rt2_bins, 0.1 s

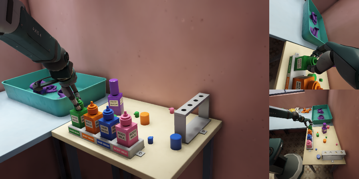R 506 307 912, 21 -15 -97, 60 80 1, 30, tips 14 24 124, 24 69 125, 6 70 125. Base. Camera 7 -395 1269, 71 61 -35, 63 -78 -7

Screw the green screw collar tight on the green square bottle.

0 128 128 128 144 143 98 214 128 128 128 128 128 128 128 128 128 128 128 128
